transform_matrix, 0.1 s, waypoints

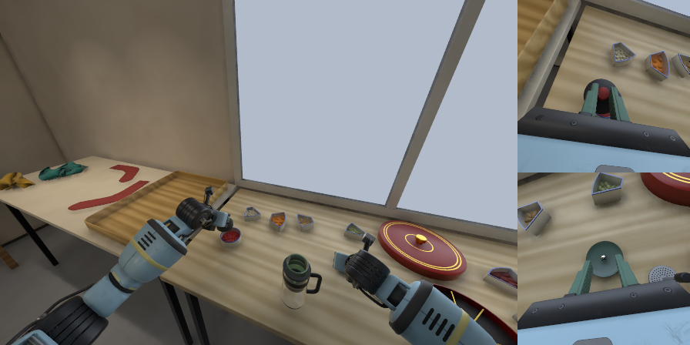R 663 -188 43, 67 -10 -73, -17 -99 -1, 42. L 704 277 113, 72 -8 -69, -12 -99 0, 20. Base. Camera 212 21 580, 88 20 -44, 22 -97 0
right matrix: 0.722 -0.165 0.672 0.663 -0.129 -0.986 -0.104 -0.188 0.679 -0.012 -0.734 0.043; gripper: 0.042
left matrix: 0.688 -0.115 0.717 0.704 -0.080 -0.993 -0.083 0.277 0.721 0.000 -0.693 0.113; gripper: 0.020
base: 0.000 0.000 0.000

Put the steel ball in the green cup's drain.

right matrix: 0.721 -0.164 0.673 0.679 -0.128 -0.986 -0.103 -0.190 0.681 -0.012 -0.732 0.033; gripper: 0.023
left matrix: 0.682 -0.116 0.722 0.704 -0.081 -0.993 -0.083 0.277 0.727 -0.002 -0.686 0.112; gripper: 0.000
